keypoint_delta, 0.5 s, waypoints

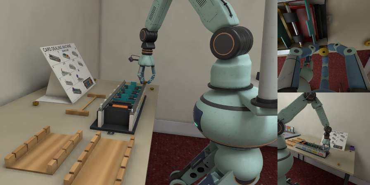R 54 268 1164, 0 100 1, 68 0 73, 27, tips 0 -22 146, 20 9 146, -15 15 146. Base. Camera 368, 2 28 96, 100 -7 0

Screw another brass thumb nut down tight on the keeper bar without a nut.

R500481500508499476492499524t500492500i506505500m490501500 B500500500
